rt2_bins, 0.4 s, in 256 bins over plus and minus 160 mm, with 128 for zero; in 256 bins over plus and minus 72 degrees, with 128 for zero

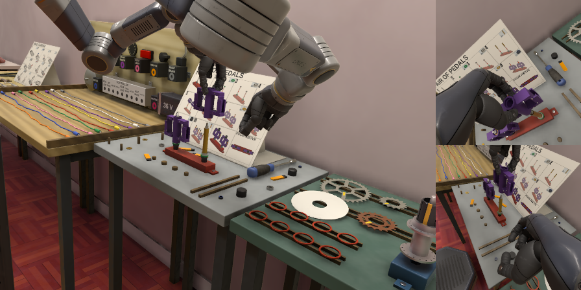R 355 -280 178, -31 36 -88, 76 65 0, 11, tips 18 29 106, 18 65 108, 7 43 74, -10 40 66, -21 39 60. L 461 -76 234, 1 -1 -100, -100 3 -1, 18, tips 15 -30 124, 23 -64 125, 5 -63 125, -10 -42 56, -22 -42 51. Base. Camera -260 -757 390, 72 63 -30, 68 -73 9

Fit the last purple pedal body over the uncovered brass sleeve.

0 128 128 128 128 128 128 226 128 128 128 128 128 128 128 128 128 128 128 128 128 128 128 128 130 116 126 128 122 247 128 127 127 128 128 128 128 129 128 128 128 128 128 128 128 128 128 128
